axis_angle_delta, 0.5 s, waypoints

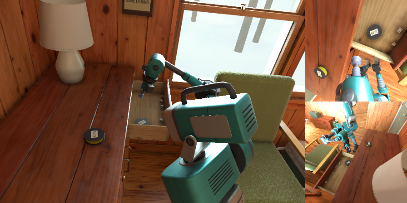R 548 -164 233, 25 19 -95, -22 -94 -24, 40. Camera -70 463 791, 55 -63 -55, -71 -70 10

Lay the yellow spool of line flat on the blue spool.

position: -4.6 18.6 1.1; rotation: 0.63 -0.77 0.01 13.2
